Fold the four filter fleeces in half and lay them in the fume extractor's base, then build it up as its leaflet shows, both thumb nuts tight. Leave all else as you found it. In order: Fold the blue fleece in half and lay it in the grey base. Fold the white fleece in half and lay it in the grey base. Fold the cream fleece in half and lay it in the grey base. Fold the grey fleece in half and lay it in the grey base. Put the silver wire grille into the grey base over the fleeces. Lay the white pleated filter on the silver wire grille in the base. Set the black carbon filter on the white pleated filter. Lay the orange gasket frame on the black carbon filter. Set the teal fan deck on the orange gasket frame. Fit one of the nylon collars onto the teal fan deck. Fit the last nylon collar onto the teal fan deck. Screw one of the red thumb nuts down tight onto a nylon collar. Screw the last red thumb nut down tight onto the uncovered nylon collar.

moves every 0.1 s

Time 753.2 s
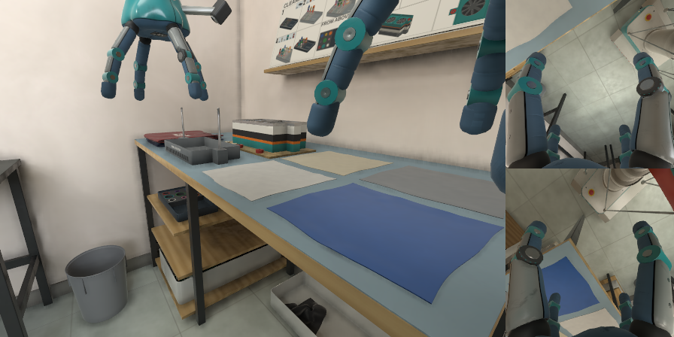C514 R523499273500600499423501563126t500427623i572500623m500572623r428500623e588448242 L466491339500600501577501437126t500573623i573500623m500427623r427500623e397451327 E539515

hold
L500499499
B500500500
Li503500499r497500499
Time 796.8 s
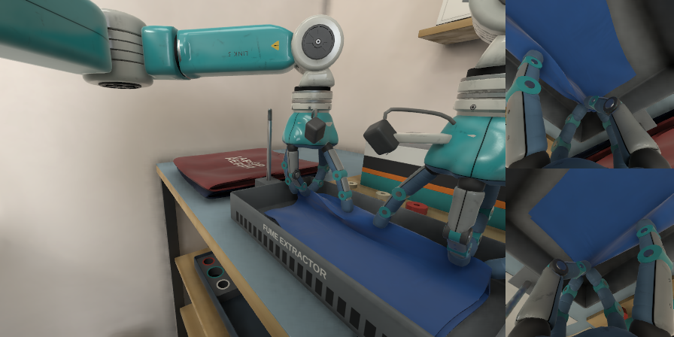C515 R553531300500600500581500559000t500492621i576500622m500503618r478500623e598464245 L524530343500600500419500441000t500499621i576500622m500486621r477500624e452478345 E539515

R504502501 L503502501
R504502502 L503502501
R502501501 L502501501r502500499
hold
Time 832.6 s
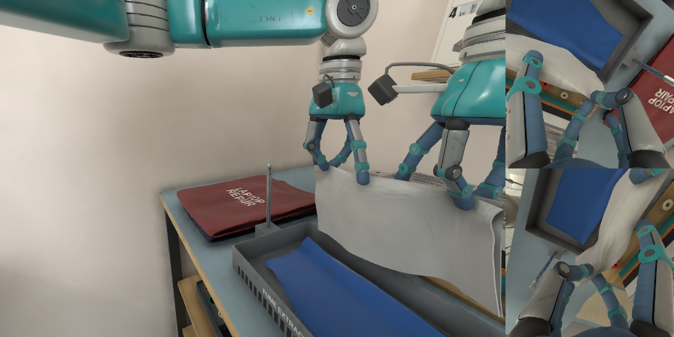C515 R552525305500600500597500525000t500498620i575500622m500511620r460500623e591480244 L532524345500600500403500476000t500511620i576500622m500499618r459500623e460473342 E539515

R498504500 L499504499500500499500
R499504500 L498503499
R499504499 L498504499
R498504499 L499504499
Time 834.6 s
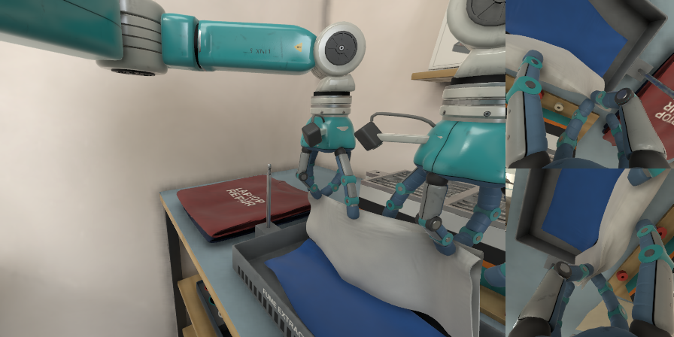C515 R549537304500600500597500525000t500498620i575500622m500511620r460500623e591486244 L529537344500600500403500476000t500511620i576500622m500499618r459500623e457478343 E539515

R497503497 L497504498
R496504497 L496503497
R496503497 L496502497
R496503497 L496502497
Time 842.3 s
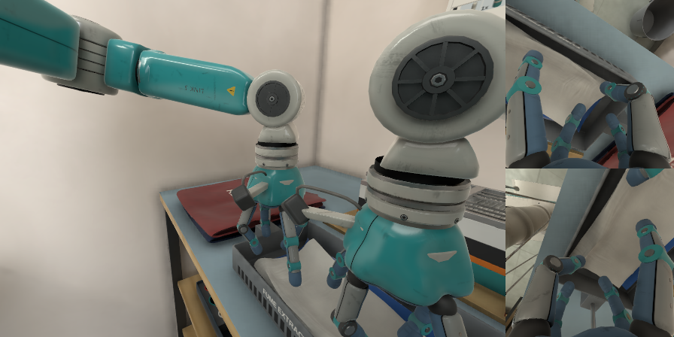C515 R528553291500600500597500525029t500483623i575500622m500526623r460500623e584496246 L508553332500600500403500476029t500526623i576500622m500484623r459500623e438484345 E539515

R495472497 L495472497
R497468498 L498468498
R500464499 L500464500
R502462500e501490501 L502461501e501478499
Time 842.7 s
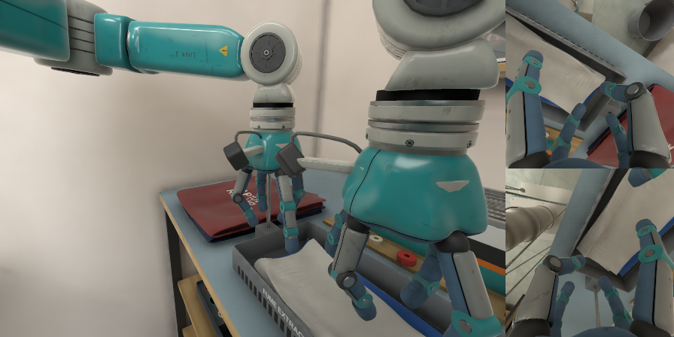C515 R526539290500600500597500525029t500483623i575500622m500526623r460500623e584490247 L506539331501600500403501476029t500526623i576500622m500484623r459500623e435477345 E539515

R503460501e502476502 L503460501
R503462500 L503461501
R502468500 L502469501
R500477500e499483501 L501477501
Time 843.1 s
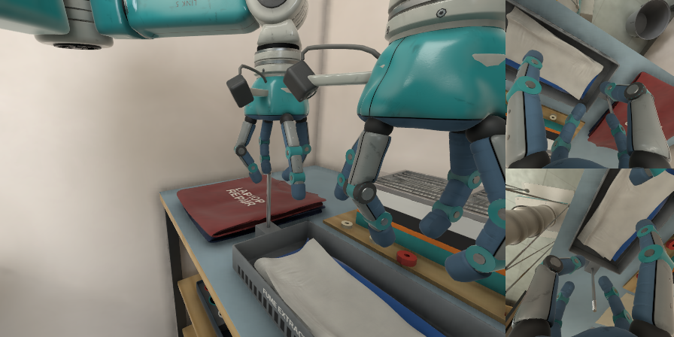C515 R527523291500600500597500525029t500483623i575500622m500526623r460500623e585480248 L508523332501600500403501476029t500526623i576500622m500484623r459500623e436469344 E539515

R500487501e500488500 L500487500
R500495500e500496500
Re500501500
hold
Ri497500501r490500500
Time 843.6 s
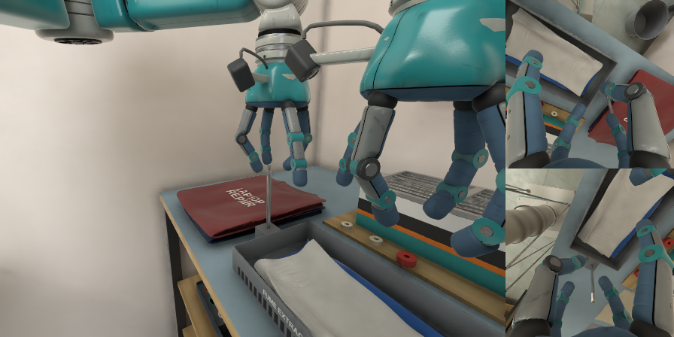C515 R528521291500600500597500525029t500483623i575500622m500526623r460500623e585478248 L508520332500600500403501476029t500526623i576500622m500484623r459500623e436468344 E539515

Rr486500500
Ri498500501r490500501
Rr493500501
Rr495500501
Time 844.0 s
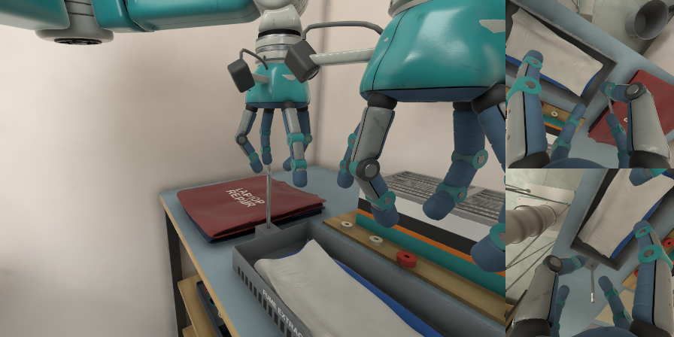C515 R528521291500600500597500525029t500483623i573500623m500526623r448500624e585478248 L508521332500600500403501476029t500526623i576500622m500484623r459500623e436468344 E539515

Rr495500501
Rr495500501
Rr495500500
Rr495500500
Rr495500500
Rr495500500
Rr495500500
Rr495500500
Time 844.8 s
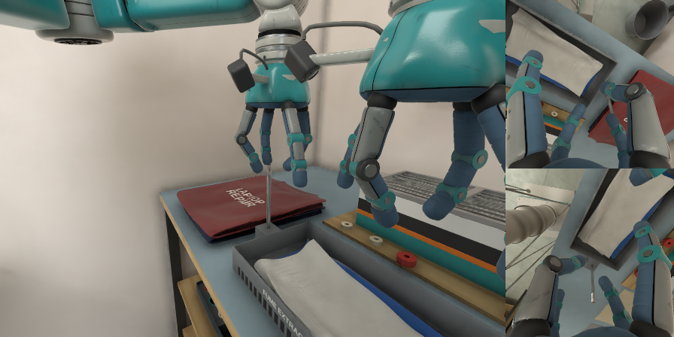C515 R528521291500600500597500525029t500483623i573500623m500526623r436500625e585478248 L508521332500600500403501476029t500526623i576500622m500484623r459500623e436468344 E539515

R501499499r495500500 L500499499
R508499497500499500500r495500499 L504498497
R518499493500498500500r494500499 L509498494
R529499489500497500500 L515498490
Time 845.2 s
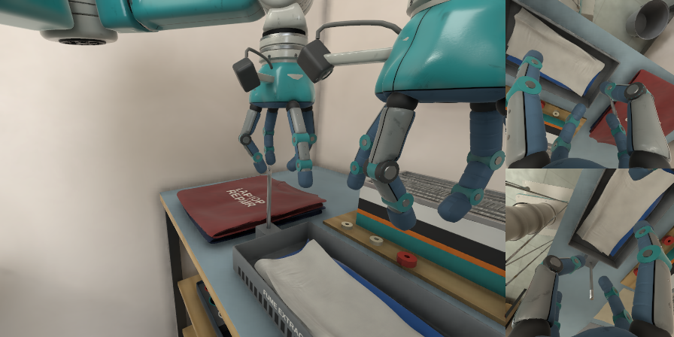C515 R532521290500600500597500526029t500483623i573500623m500526623r430500624e588478246 L510520331501600500403501476029t500526623i576500622m500484623r459500623e439468344 E539515

R537499487500496500500r497500499 L519498487
R541498486500495500500 L521498486
R542498486500495500500 L521498487
R541499486500495500500 L520497487
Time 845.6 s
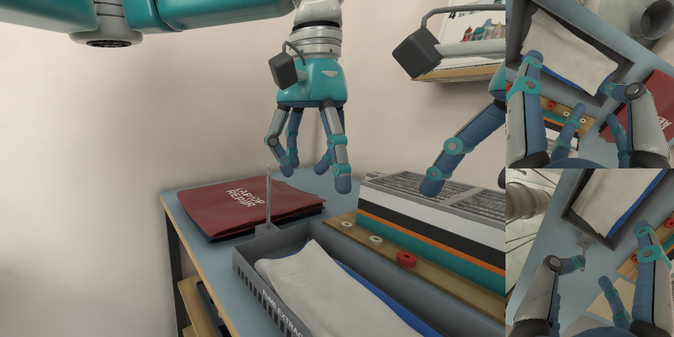C515 R548521284500600500594500533029t500483623i573500623m500526623r428500623e601480236 L518520325500600500403500476029t500526623i576500622m500484623r459500623e448469344 E539515

R540499486500495499500 L520497486
R541498486500495499500 L520498486
R541499486500496500500 L520498486
R540500487500496500500e521498470 L520497487
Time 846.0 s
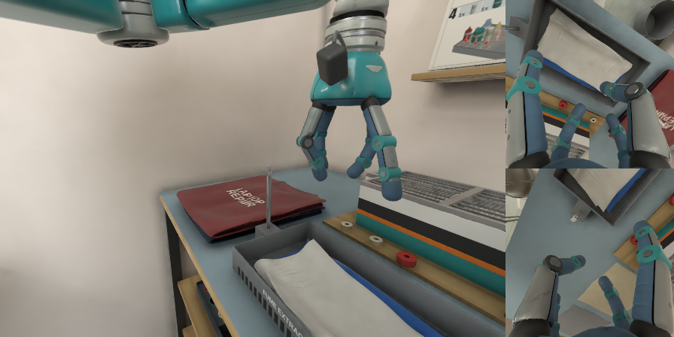C515 R566521279500600501592500539029t500483623i573500623m500526623r427500623e612481224 L527520320500600500403500476029t500526623i576500622m500484623r459500623e459469342 E539515

R539501487500495500500 L520498487
R539506489 L519498486
R537513491500498499500 L517498486500500500500
R536519493 L516498486
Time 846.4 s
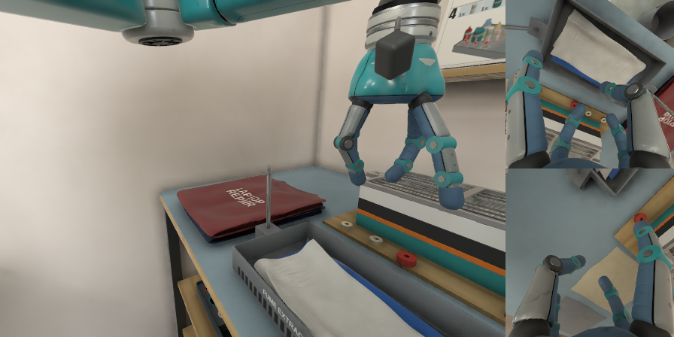C515 R581523274500600501590500543029t500483623i573500623m500526623r427500623e619482211 L535519315500600500403500476029t500526623i576500622m500484623r459500623e468469339 E539515

R534523495 L515499486
R534524495 L514498485
R534524496 L514498485
R534524496 L514499486
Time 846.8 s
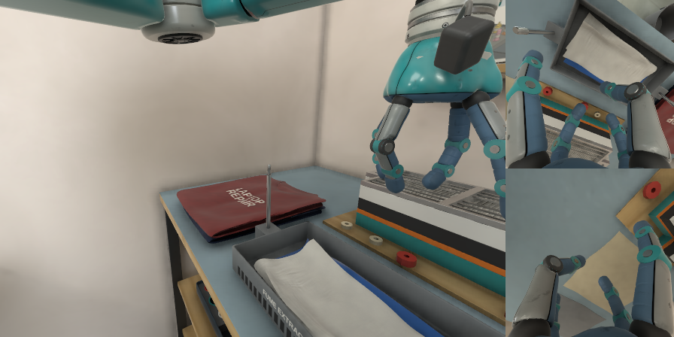C515 R596533272500600501590500544029t500483623i573500623m500526623r427500623e622486203 L541519309500600500403500476029t500526623i576500622m500484623r459500623e476469336 E539515

R534524495 L514499486
R534524495500500500500 L515498486
R533525495 L515498485
R530526496 L513499486
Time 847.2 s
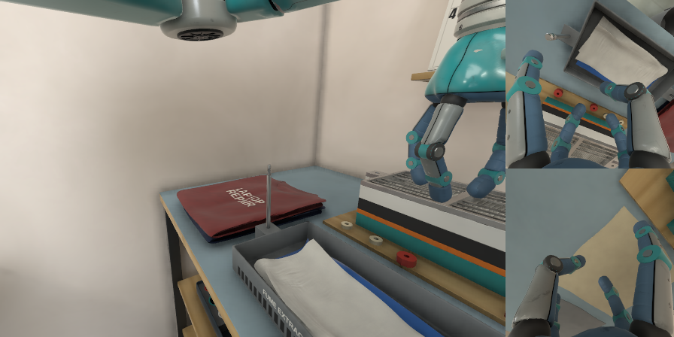C515 R613546270500600500590500544029t500483623i573500623m500526623r427500623e623491198 L549519302500600500403500476029t500526623i576500622m500484623r459500623e483469332 E539515

R525526497 L512499487
R518527498 L510499489
R513527499 L508499490
R508523499 L506498492
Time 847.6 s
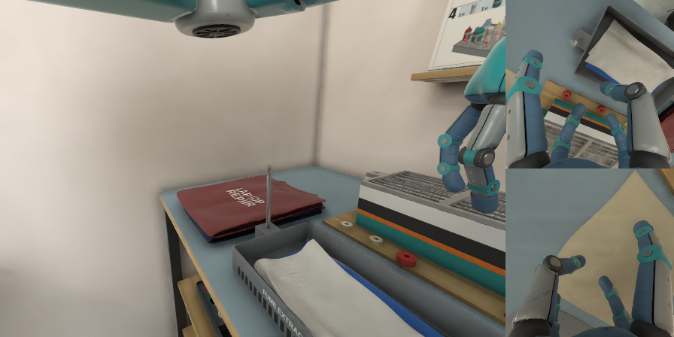C515 R622558269500600501590500544029t500483623i573500623m500526623r427500623e622497197 L554519297500600500403500476029t500526623i576500622m500484623r459500623e488469328 E539515

R505516499 L505498494
R502507499
hold
hold
hold
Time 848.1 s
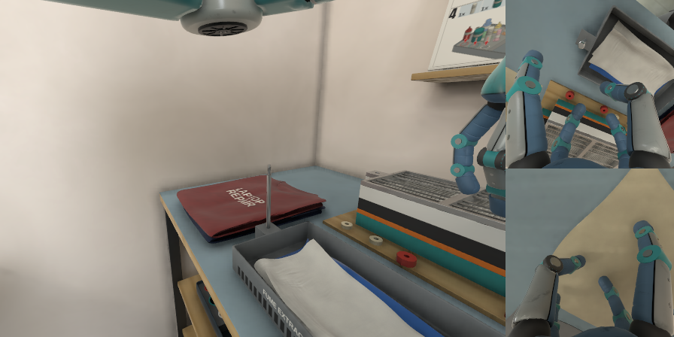C515 R624563269500600501590500544029t500483623i573500623m500526623r427500623e622499197 L555519296500600500403500476029t500526623i576500622m500484623r459500623e490469327 E539515

hold
hold
Le499496500
hold
L499498499
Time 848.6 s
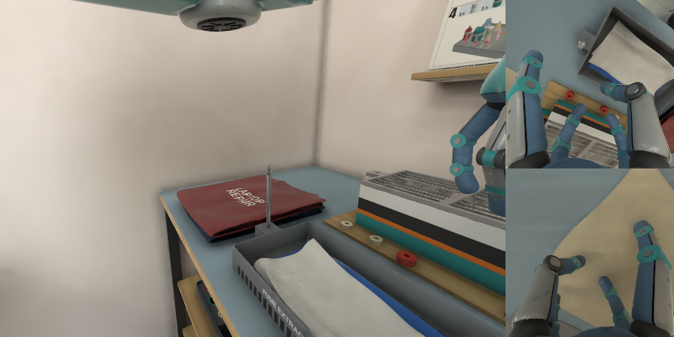C515 R624563269500600501590500544029t500483623i573500623m500526623r427500623e622499197 L555519296500600500403500476029t500526623i576500622m500484623r459500623e490468327 E539515

hold
R499498500
R499502500
R499508499
R500510499
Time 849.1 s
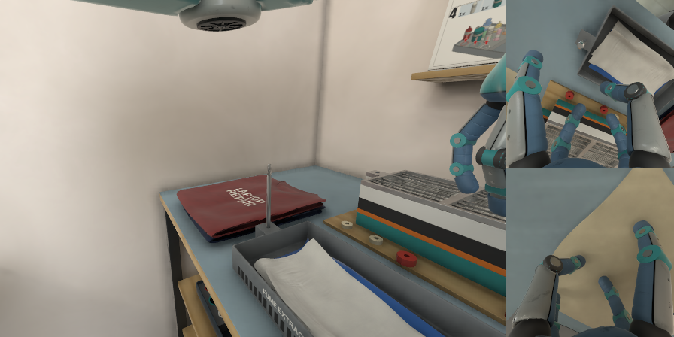C515 R624565269500600501590500544029t500483623i573500623m500526623r427500623e621500197 L555519296500600500403500476029t500526623i576500622m500484623r459500623e490468327 E539515

R500506499
R499502500
R499501500
R499501499
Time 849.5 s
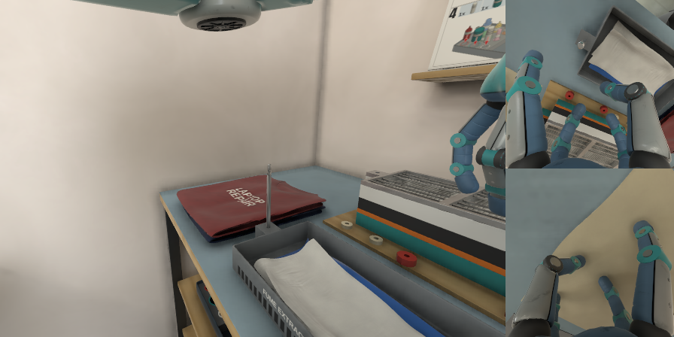C515 R624567269500600501590500544029t500483623i573500623m500526623r427500623e621501197 L555519296500600500403500476029t500526623i576500622m500484623r459500623e490468327 E539515

R499501499
R500501499
hold
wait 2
R497501498
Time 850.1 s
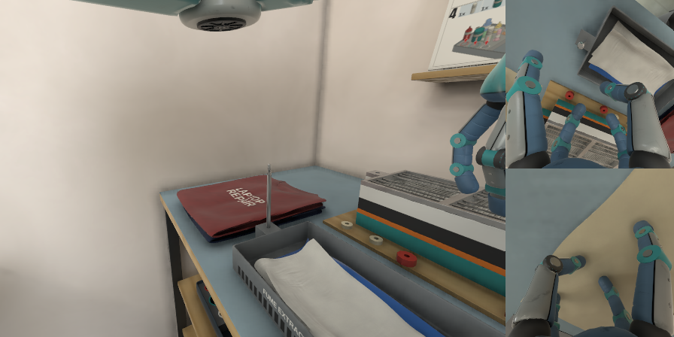C515 R624567269500600501590500544028t500484623i573500623m500526623r427500623e621501197 L555519296500600500403500476029t500526623i576500622m500484623r459500623e490468327 E539515

R493501496
R487500492
R480501488
R477501487
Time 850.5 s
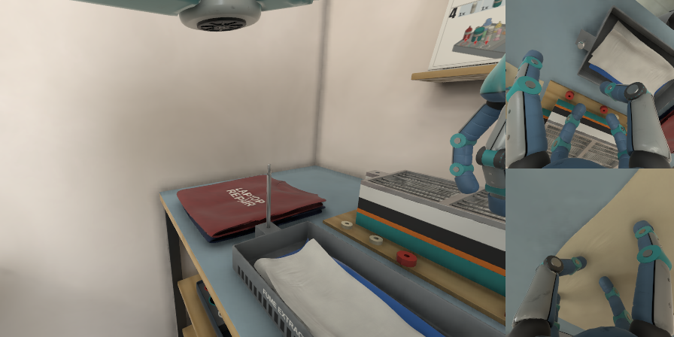C515 R618567266501600501590499544028t500485622i573500623m500527623r427500623e621501195 L555519296500600500403500476029t500526623i576500622m500484623r459500623e490468327 E539515

R477501486
R476501486m500499500
R476501486
R476501486
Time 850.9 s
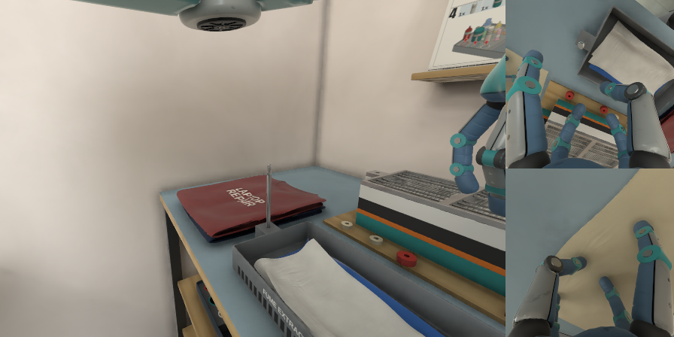C515 R608567261501600501590499544029t500485622i573500623m500527623r427500623e622502191 L555519296500600500403500476029t500526623i576500622m500484623r459500623e490468327 E539515

R476501485
R476501485
R476501486
R476501486
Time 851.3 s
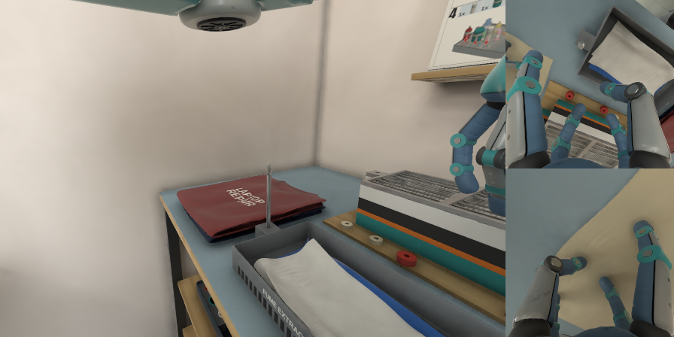C515 R599567256501600501590499544029t500485622i573500623m500528623r427500623e622503188 L555519296500600500403500476029t500526623i576500622m500484623r459500623e490468327 E539515

R476501486
R476501485
R476501485499500500500
R476501486
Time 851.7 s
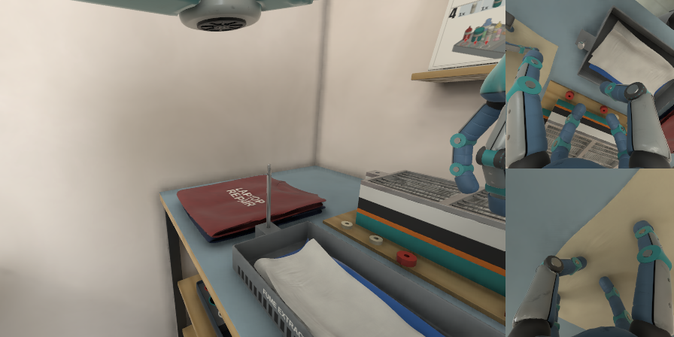C515 R589567251501600501590499544028t500486622i573500623m500528623r427500623e622505186 L555519296500600500403500476029t500526623i576500622m500484623r459500623e490468327 E539515

R475501486
R475501485
R476501485
R476501486
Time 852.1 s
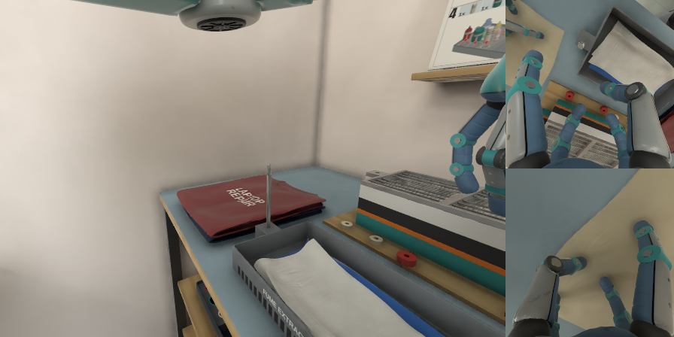C515 R580567245501600500590499544029t500486622i573500623m500528623r427500623e621507186 L555519296500600500403500476029t500526623i576500622m500484623r459500623e490468327 E539515

R476501486499501501500
R475501486
R475501485
R476501485
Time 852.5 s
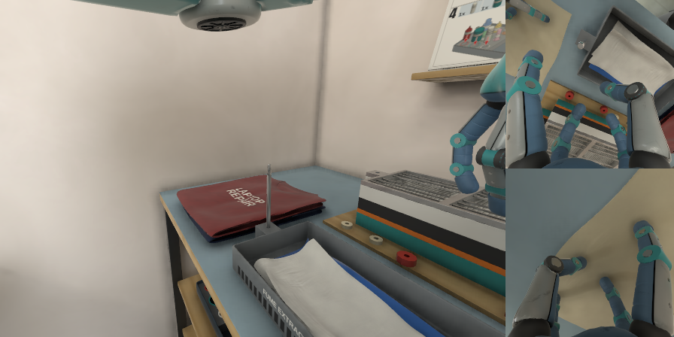C515 R570567240501600500590499544029t500486622i573500623m500528623r427500623e619511187 L555519296500600500403500476029t500526623i576500622m500484623r459500623e490468327 E539515

R476501486
R478501487
R482501489
R488501492
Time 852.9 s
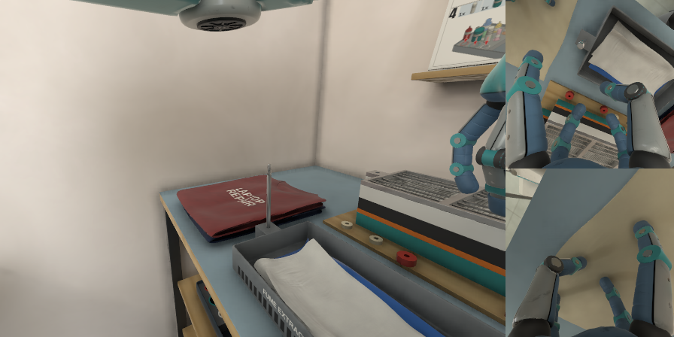C515 R562567236501600500590499544029t500486622i573500623m500528623r427500623e617515189 L555519296500600500403500476029t500526623i576500622m500484623r459500623e490468327 E539515

hold
hold
hold
R499496498t500481501i519500489m500502500r482500489 L503499494t500503500i520500487m500487500r455500492
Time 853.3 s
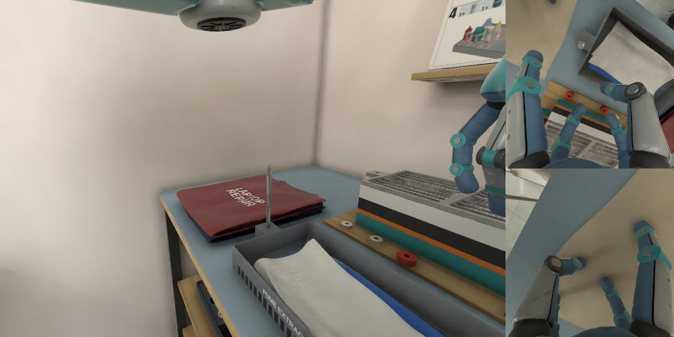C515 R562567235501600500590500544030t500485622i573500623m500528623r427500623e617515189 L555519296500600500403500476029t500526623i576500622m500483623r458500624e490468327 E539515

R501491497t500478500m500503500 L507500487t500504500m500486500r448500487
R507486497500499501500t500483500m500503500r483500490 L511501480t500504500m500487500r454500486
R512483496500500501500t500496500i510500492r490500493 L513502476r480500490
R521486494500503500500t500502500i507500494 L514504475r493500495
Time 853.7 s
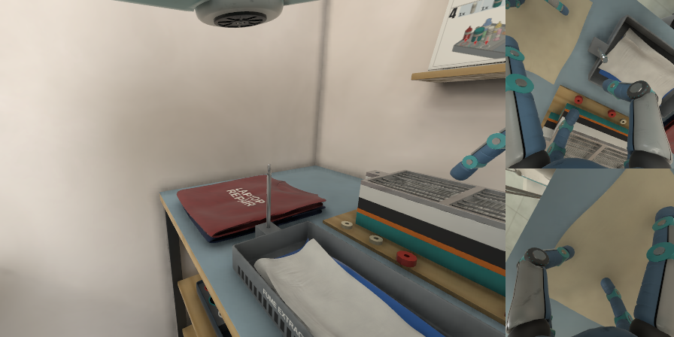C515 R566562234499600500590501543051t500466623i592500612m500531623r408500612e619511187 L560520287500600500403500476047t500531623i595500609m500470623r408500612e495468322 E539515

R529490492500507500500t500503500i505500496r495500496 L514507476r495500496
R535494490500508500500t500502500 L514508477i501500499
R538496489500508500500 L514509477
R538496489500508500500 L513510477
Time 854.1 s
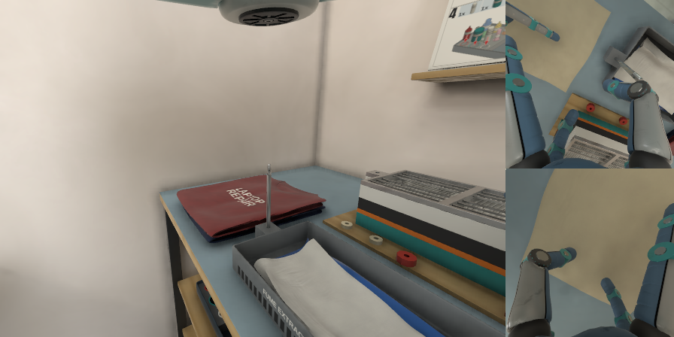C515 R579560231499600500594501534048t500469623i597500608m500531623r404500609e623503173 L566524279500600500403500476048t500531623i596500609m500469623r404500609e503470314 E539515

R535497490500508500500 L512512478
R527498492500506500500 L509519482
R518500495500504500500 L506526485
R509502498 L503533489
